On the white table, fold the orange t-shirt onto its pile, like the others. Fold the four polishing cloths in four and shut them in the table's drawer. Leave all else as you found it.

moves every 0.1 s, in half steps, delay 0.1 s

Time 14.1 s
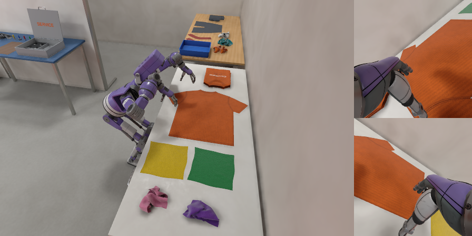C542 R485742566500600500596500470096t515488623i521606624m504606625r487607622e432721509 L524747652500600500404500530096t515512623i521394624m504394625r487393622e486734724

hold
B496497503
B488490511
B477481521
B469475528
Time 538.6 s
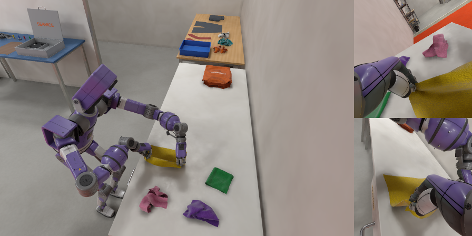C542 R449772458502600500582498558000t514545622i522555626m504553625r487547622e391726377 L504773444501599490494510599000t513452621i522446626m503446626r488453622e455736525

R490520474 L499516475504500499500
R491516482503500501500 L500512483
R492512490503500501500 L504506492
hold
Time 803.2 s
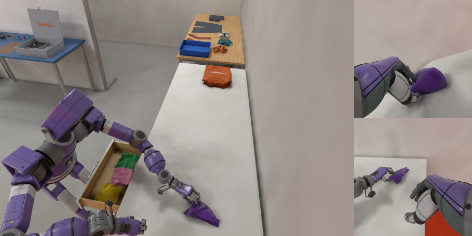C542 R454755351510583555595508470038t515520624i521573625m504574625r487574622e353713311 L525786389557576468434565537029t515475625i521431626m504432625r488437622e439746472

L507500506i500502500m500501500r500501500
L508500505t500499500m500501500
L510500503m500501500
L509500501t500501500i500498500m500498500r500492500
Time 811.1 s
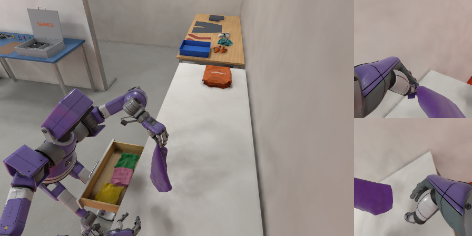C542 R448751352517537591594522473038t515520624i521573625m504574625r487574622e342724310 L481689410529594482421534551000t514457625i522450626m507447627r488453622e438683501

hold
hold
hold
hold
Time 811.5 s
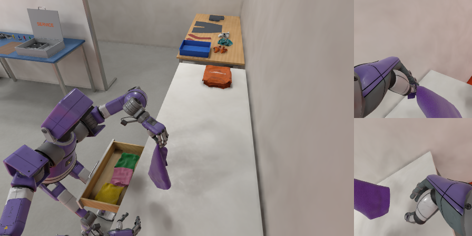C542 R448751352517537591594522473038t515520624i521573625m504574625r487574622e342724310 L481689410529594482421534551000t514457625i522450626m507447627r488453622e438683501

hold
hold
hold
hold
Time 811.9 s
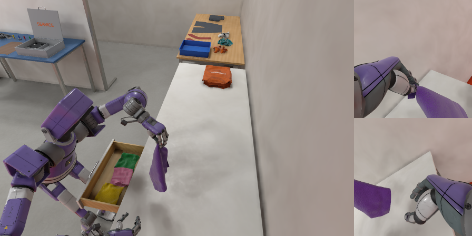C542 R448751352517537591594522473038t515520624i521573625m504574625r487574622e342724310 L481689410529594482421534551000t514457625i522450626m507447627r488453622e438683501

hold
hold
hold
hold
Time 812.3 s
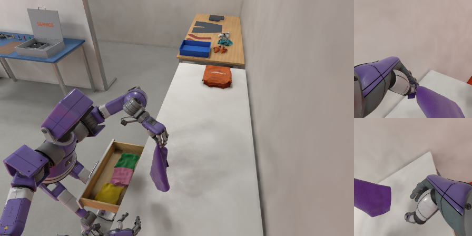C542 R448751352517537591594522473038t515520624i521573625m504574625r487574622e342724310 L481689410529594482421534551000t514457625i522450626m507447627r488453622e438683501

hold
hold
hold
hold
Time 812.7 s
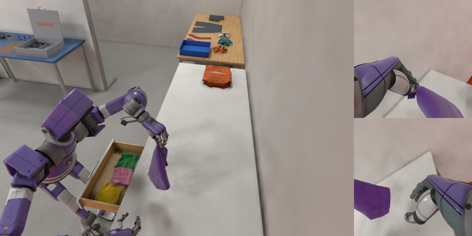C542 R448751352517537591594522473038t515520624i521573625m504574625r487574622e342724310 L481689410529594482421534551000t514457625i522450626m507447627r488453622e438683501

hold
hold
hold
hold
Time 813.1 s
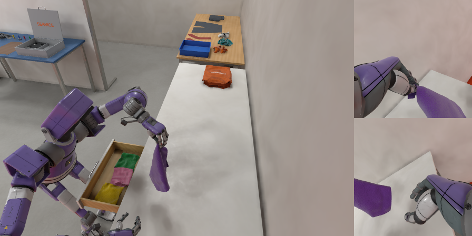C542 R448751352517537591594522473038t515520624i521573625m504574625r487574622e342724310 L481689410529594482421534551000t514457625i522450626m507447627r488453622e438683501

hold
hold
hold
hold
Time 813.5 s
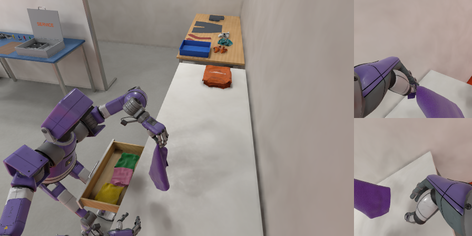C542 R448751352517537591594522473038t515520624i521573625m504574625r487574622e342724310 L481689410529594482421534551000t514457625i522450626m507447627r488453622e438683501

hold
hold
hold
hold
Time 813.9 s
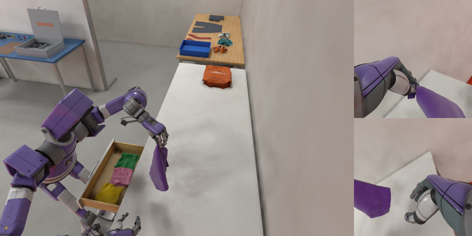C542 R448751352517537591594522473038t515520624i521573625m504574625r487574622e342724310 L481689410529594482421534551000t514457625i522450626m507447627r488453622e438683501

hold
hold
hold
hold
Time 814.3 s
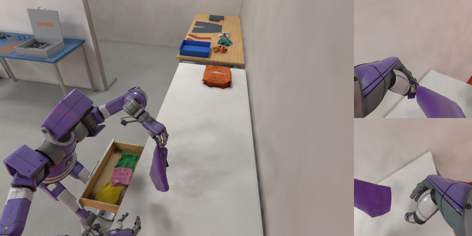C542 R448751352517537591594522473038t515520624i521573625m504574625r487574622e342724310 L481689410529594482421534551000t514457625i522450626m507447627r488453622e438683501

hold
hold
hold
hold
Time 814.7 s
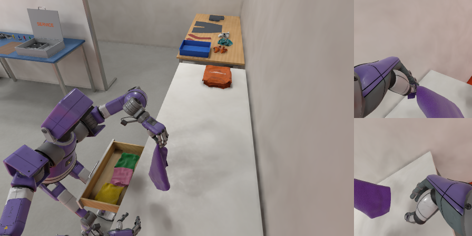C542 R448751352517537591594522473038t515520624i521573625m504574625r487574622e342724310 L481689410529594482421534551000t514457625i522450626m507447627r488453622e438683501

hold
hold
hold
hold
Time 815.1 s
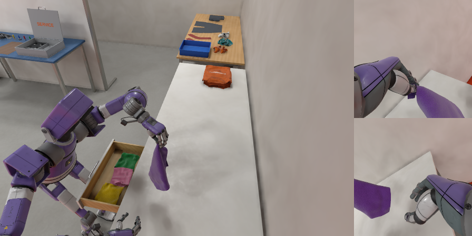C542 R448751352517537591594522473038t515520624i521573625m504574625r487574622e342724310 L481689410529594482421534551000t514457625i522450626m507447627r488453622e438683501

hold
hold
hold
hold
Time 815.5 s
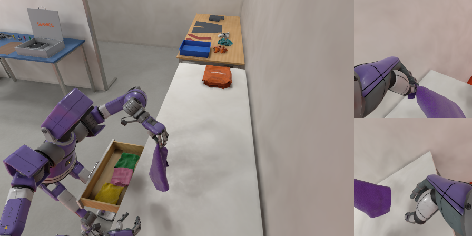C542 R448751352517537591594522473038t515520624i521573625m504574625r487574622e342724310 L481689410529594482421534551000t514457625i522450626m507447627r488453622e438683501

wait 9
B499502501
B498507503
B496513505
B495519508
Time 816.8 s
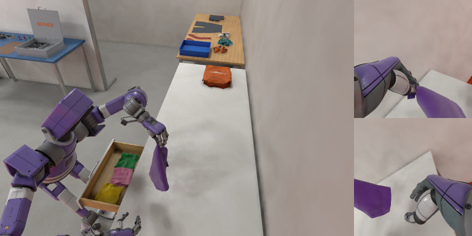C542 R449751354517537591594522474038t515520624i521573625m504574625r487574622e343724313 L481689413529594482421534550000t514457625i522450626m507447627r488453622e438683504

B493525510
B492529512
B490532513
B489535515
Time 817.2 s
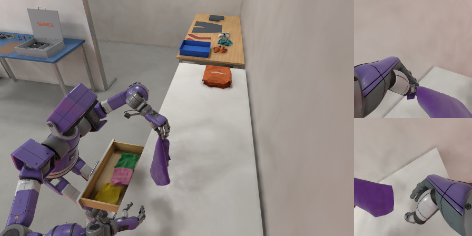C542 R452751369514537592595522477038t515520624i521573625m504574625r487574622e349724325 L483689429530594483419534548000t514457625i522449626m507447627r488453622e437683520

B489536515
B490536515
B490534515
B491531514
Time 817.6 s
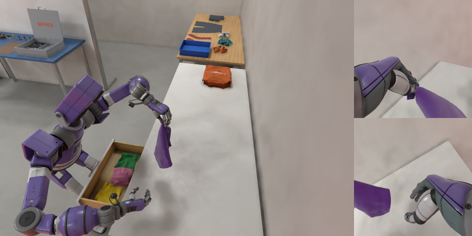C542 R457751391510537592596522481038t515520624i521573625m504574625r487574622e356724342 L485689452530594484417534544000t515457625i522449626m507447627r488453622e435683540

B491528512
B493523510
B495518508
B497513505
